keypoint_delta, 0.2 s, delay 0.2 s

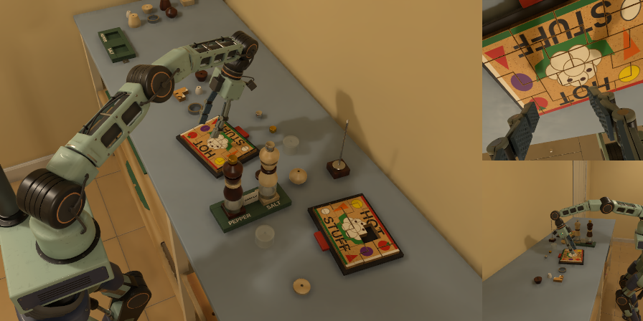R -99 1053 1184, -38 89 -24, 54 0 -84, 68. Base. Camera 1135, 0 72 70, 100 0 0

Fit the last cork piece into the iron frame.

R501500499500499501500500501 B500511500
